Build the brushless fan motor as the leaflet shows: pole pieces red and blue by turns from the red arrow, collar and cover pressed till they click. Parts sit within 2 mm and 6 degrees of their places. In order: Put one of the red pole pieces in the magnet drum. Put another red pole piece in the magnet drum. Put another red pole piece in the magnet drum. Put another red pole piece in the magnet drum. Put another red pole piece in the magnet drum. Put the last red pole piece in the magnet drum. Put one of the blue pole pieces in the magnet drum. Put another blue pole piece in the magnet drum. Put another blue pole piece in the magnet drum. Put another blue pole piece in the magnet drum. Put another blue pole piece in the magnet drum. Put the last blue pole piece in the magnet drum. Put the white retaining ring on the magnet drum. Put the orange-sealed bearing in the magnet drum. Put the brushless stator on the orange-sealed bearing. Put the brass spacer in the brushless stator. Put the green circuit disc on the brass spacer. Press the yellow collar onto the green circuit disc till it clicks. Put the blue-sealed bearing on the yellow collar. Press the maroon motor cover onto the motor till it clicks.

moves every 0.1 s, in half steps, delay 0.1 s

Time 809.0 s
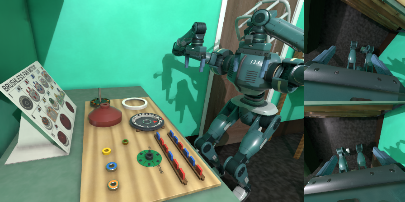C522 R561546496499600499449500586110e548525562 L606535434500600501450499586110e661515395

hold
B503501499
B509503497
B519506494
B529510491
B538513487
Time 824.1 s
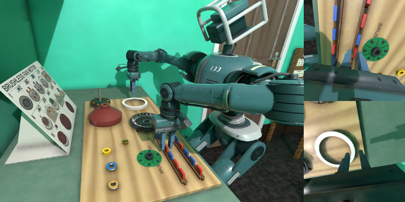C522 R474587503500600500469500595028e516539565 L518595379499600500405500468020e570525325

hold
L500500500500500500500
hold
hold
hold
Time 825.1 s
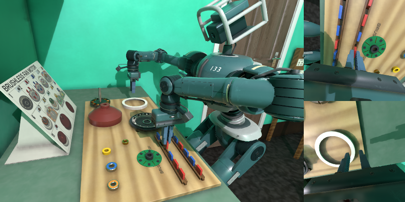C522 R474587503500600500469500595028e516539565 L517587381500600500409500458006e569521327

L483466571500466500500
L479478585500464500500
L479486594501464502500
L477494597501464502500
L478500599502464499500e433476575
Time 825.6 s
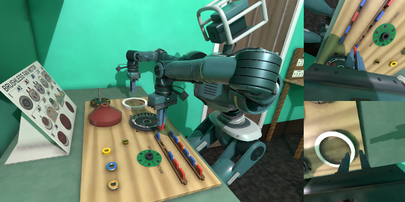C522 R474587503500600500469500595028e516539565 L513581401500600500425500434006e555514337

L477504601502464499500
L477506601501464502500
L478508599501464502500
L478510599501464502500
L478512592501464502500
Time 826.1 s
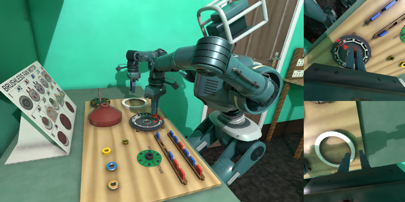C522 R474587503500600500469500595028e516539565 L506583431500600500454500411006e536510364

L481514583503466501500e471498580
L484512569503466501500
L490508551500470500500
L493510526500480500500
L497514508
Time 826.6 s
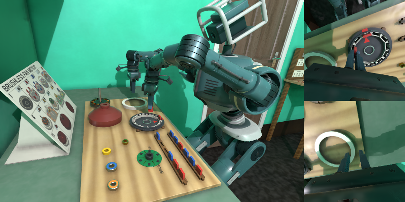C522 R474587503500600500469500595028e516539565 L503587447500600500480500402006e530510380

L500512500
L502508499
hold
L499502498
hold
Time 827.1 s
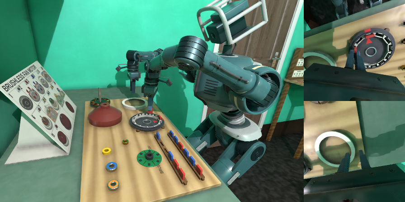C522 R474587503500600500469500595028e516539565 L503589447500600500481500402006e530511380

hold
L500500500
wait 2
L501502502
L501504502
L501508502
L501510502
L500512500
L500514500
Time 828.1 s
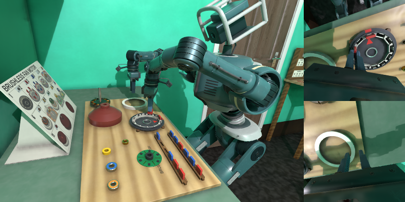C522 R474587503500600500469500595028e516539565 L503590447500600500480500402006e529512381

L500514500
L500514500
L500510500
L500506500
hold
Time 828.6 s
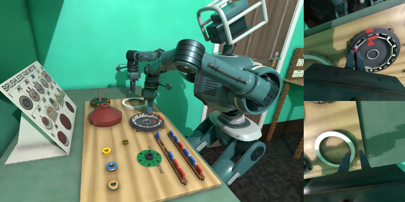C522 R474587503500600500469500595028e516539565 L503594447500600500480500402006e529513381

hold
L500502500500500500514
L500502500500500500510
hold
hold
L500490500501502502500
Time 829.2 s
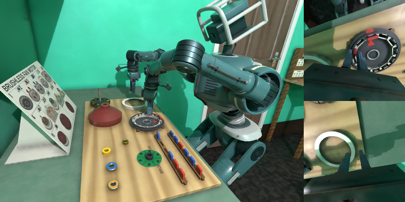C522 R474587503500600500469500595028e516539565 L503594447500600500481500402016e529513381

L500476500
L505470490500508500504
L511476474499520498500
L521484455500530500500
L531490436500534500500
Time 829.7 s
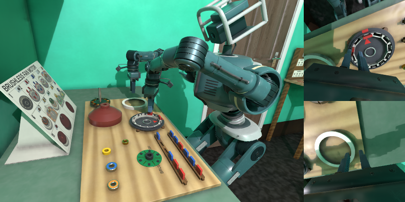C522 R474587503500600500469500595028e516539565 L505588444500600501470500405020e532511375

L535492424500534500500
L538494416499536498500
L541496411499536498500
L542498411500536500500
L542498411500536500500e561504419
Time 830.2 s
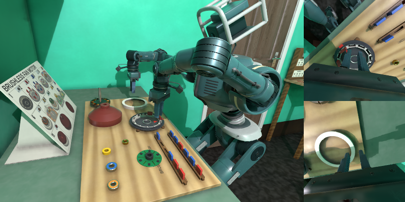C522 R474587503500600500469500595028e516539565 L513587424500600501444501417020e540511357

L542498409497534499500
L541500411497534499500
L541502411499536498500
L540500416499536498500
L538500421497536499500
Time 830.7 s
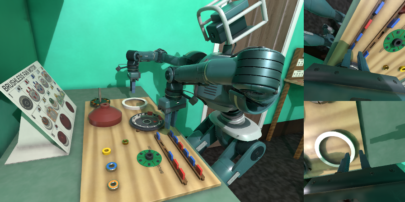C522 R474587503500600500469500595028e516539565 L524587400500600501420500441020e559514335

L533500429497534499500
L525500443500532500500
L516504464500526500500e542512481
L508512486
L501512497
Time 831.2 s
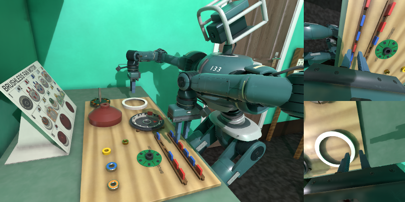C522 R474587503500600500469500595028e516539565 L532587383499600501405500468020e577521324

L500510500
L500506500
L500504500
hold
hold
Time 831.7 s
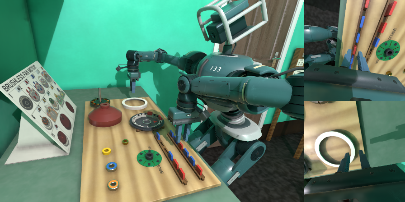C522 R474587503500600500469500595028e516539565 L532589383500600500405500468020e577521324

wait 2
L498508501
L500518500
L500520500500502500500
L500518500
L500514500
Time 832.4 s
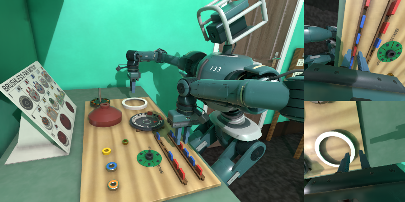C522 R474587503500600500469500595028e516539565 L532592383500600500405500468020e576523323

L500510500
L500506500
hold
hold
L500500500500500500480
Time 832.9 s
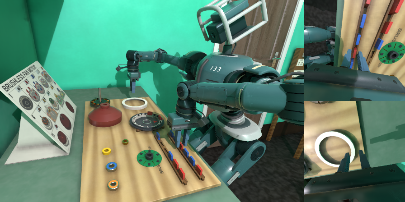C522 R474587503500600500469500595028e516539565 L532595383500600500405500469020e576524323

hold
hold
hold
hold
hold
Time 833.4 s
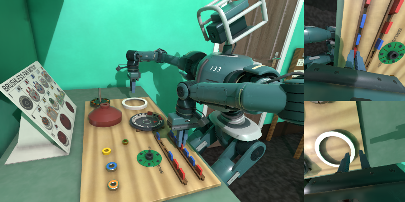C522 R474587503500600500469500595028e516539565 L532595383500600500405500469006e576524323

L500486500500502500500
L499470503500506500500
L492460512500514500500
L480456525500522500500
L465460543500530500500e448466533
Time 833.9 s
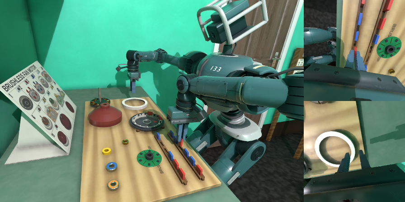C522 R474587503500600500469500595028e516539565 L530587386500600500402500478006e574520325

L453468561500534500500e428464547
L443478574500536500500
L437488580500536500500
L436496583500536500500
L436500585501534502500
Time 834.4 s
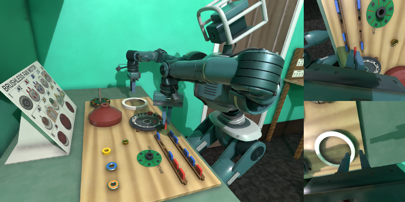C522 R474587503500600500469500595028e516539565 L517582403500600500400500508006e556514337

L436504585501534502500e426502576
L436508583501536502500e432508580
L434510584501536502500e438514582
L436512583501536502500e445518584
L437512580501536502500
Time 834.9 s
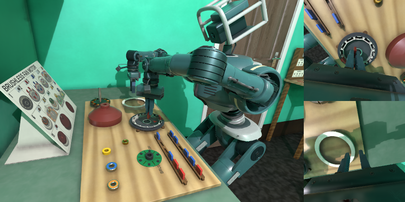C522 R474587503500600500469500595028e516539565 L498583428500600500410500543006e533517363

L442514572501536502500
L452512559501534502500
L467510541500530500500
L482512520500518500500
L493516505501506502500
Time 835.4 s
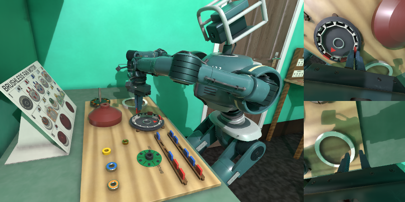C522 R474587503500600500469500595028e516539565 L488586442501600500425500566006e526523378

L497512499
L499508498
hold
L500502500
hold
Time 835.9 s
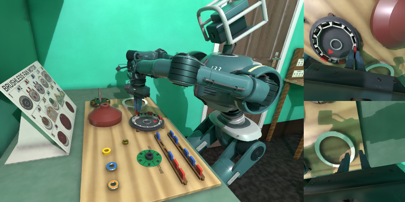C522 R474587503500600500469500595028e516539565 L488589442500600501425499566006e526524378

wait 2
L502502499
L503504501499500498500
L502508499
L500510500
L500512500
L500512500
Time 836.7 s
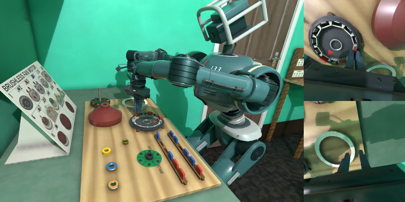C522 R474587503500600500469500595028e516539565 L488591442501600500425500566006e526525378

L500514500
L500514500
L500510500
L502506499
hold
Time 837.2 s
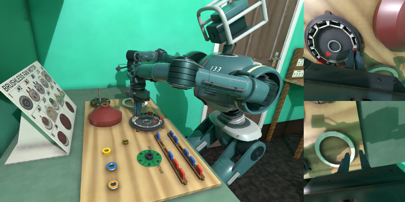C522 R474587503500600500469500595028e516539565 L488593442501600500425500566006e525526378

hold
L500502500500502500515
L500502500500502500510
hold
hold
L500492500500498500500
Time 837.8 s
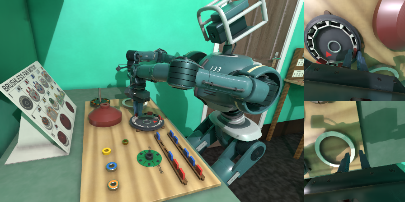C522 R474587503500600500469500595028e516539565 L488594442500600501425500567016e525526378

L500476500
L506470489500492500504
L514476471500482500500
L522484446500472500500
L532490423500468500500
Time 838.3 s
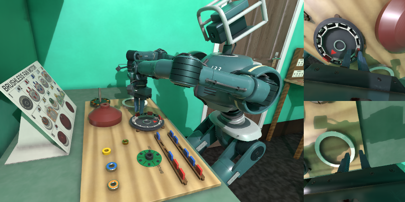C522 R474587503500600500469500595028e516539565 L491588436500600501418500557020e528522371

L540492409500468500500e544478414
L543494402499468498500e551482411
L545496401499468498500e558486413
L545498401499468498500e562490418
L545498401500470500500e570496419
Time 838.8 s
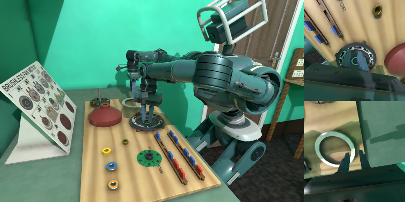C522 R474587503500600500469500595028e516539565 L502587411500600500405500530020e542518348

L543498400500470500500e575500424
L543500400499470498500e578502431
L545500401499470498500
L545500401499470498500
L545502401499470498500
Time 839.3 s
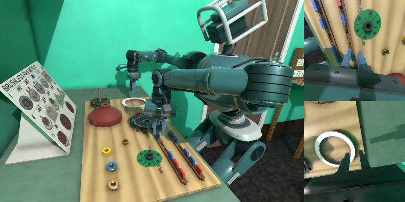C522 R474587503500600500469500595028e516539565 L514587384500600501400500502020e565520329

L543500402498468501500
L540500405498466501500
L536502417499468498500
L529502435499470498500e557512486
L516504459499478498500
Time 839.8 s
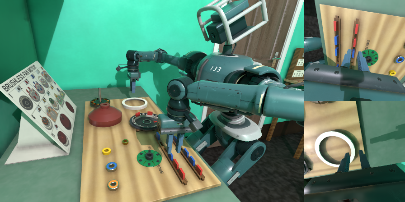C522 R474587503500600500469500595028e516539565 L524587361500600501404500473020e587526320

L507508484500488500500
L501512497
L500512500
hold
hold
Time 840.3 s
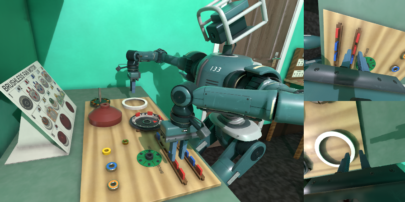C522 R474587503500600500469500595028e516539565 L525589358500600501405500468020e589527319

hold
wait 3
L500510500
L500518500498502501500
L500522500
L500518500
